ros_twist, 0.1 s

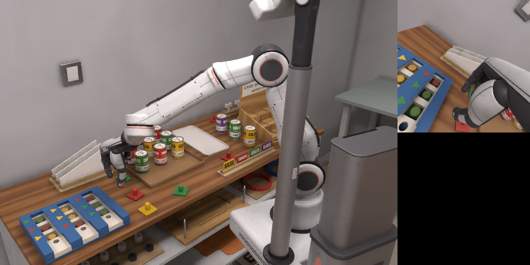R 425 509 102, 6 3 -100, 95 29 7, 27, tips 21 33 177, 21 101 179, 9 62 105, -14 58 94, -30 56 84. Base. Camera -713 709 820, 82 -38 -44, -42 -91 0

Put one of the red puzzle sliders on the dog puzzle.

twist: {linear: {x: 0.024, y: -0.181, z: -0.077}, angular: {x: 0.00, y: 0.00, z: 0.00}}
gripper: {position: 0.027}
thumb: {thumb_x: 0.000, thumb_y: 0.000, thumb_z: 0.000}
index: {index_x: 0.000, index_y: 0.000, index_z: 0.000}
middle: {middle_x: 0.000, middle_y: 0.000, middle_z: 0.000}
ring: {ring_x: 0.000, ring_y: 0.000, ring_z: 0.000}
little: {little_x: 0.000, little_y: 0.000, little_z: 0.000}
cmd_vel: {linear: {x: 0.000, y: 0.000}, angular: {z: 0.00}}
